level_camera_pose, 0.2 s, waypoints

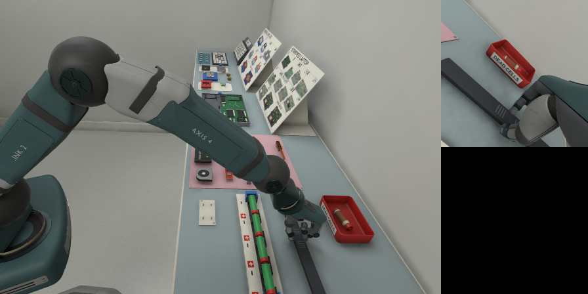R 231 532 425, 0 100 -1, 100 0 6, 10, tips 15 28 124, 15 63 126, 7 44 68. Base. Camera 555, 4 55 83, 100 -7 0
R558633356500600499600500506010t500500500i500500500m500500500 B500500500

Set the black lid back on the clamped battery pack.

R551621356500600500600500505000t501516495i502485495m500500496
